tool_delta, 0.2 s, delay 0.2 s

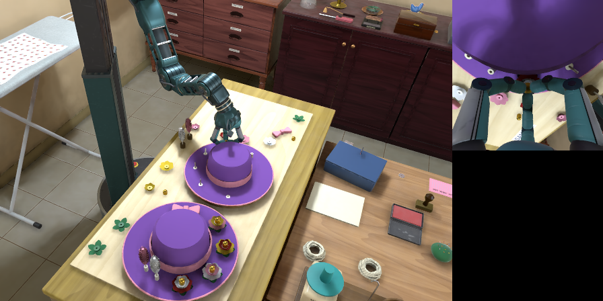R 49 942 1064, 1 100 -1, -91 1 42, 10, tips 0 -12 135, 12 7 135, -12 7 135. Base. Camera 1001, 4 68 74, 100 -5 0

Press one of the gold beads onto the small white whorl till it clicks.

R498501521499500500490t500516487i478487478m522486478
